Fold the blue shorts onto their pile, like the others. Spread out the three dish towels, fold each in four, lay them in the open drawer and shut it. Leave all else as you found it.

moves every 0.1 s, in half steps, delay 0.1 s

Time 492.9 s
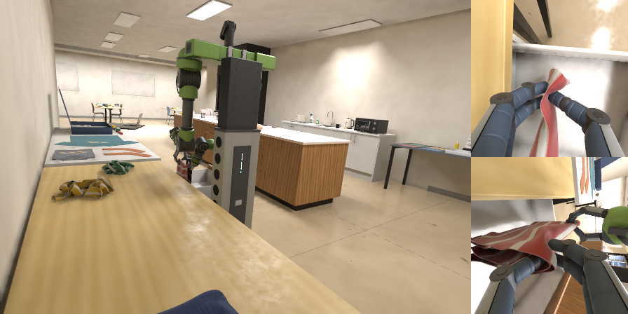C512 R427612689450551570481415548000t500495642i512507644m488507644e530564695 L402617728481598511584510554000t500506642i512491645m488491645e431564634

R491574489478496494500 L492576488500500508500
R504568498480496495500 L501570496500500508500
R516562506479496497500 L513564504499500510500
R529556516482498499500 L526556513499500510500
R541552524485498502500 L536550520499498510500
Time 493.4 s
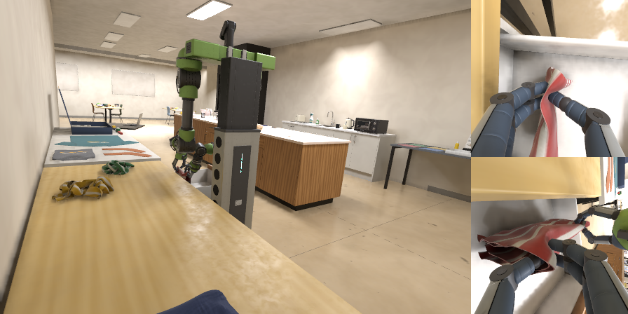C512 R426626688450562561476423559000t500495642i512507644m488507644e528564694 L401632727476597510583515554000t500506642i512491645m488491645e432564632

R547548529487498505500 L541544524498498511500
R548544530487498505500 L544542526499498510500
R549544529487498505500 L544542526499500510500
R549544529487498505500 L544542526499500510500
R551544530490498505500 L545542525498500509500
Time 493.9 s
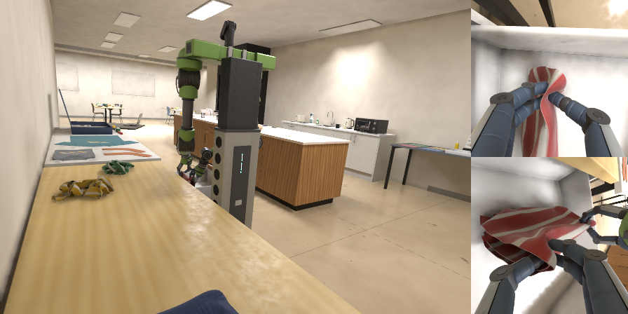C512 R434636693448566554477428566000t500495642i512507644m488507644e538563696 L408641732469595509581521554000t500506642i512491645m488491645e431564635

R551544530490498505500 L545542525496500510500
R548544530490500505500 L544540526498500509500
R548544528490500505500 L542540525498500509500
R546544526492500506500 L541538527498498509500
R545542528492498506500 L541538524496498507500
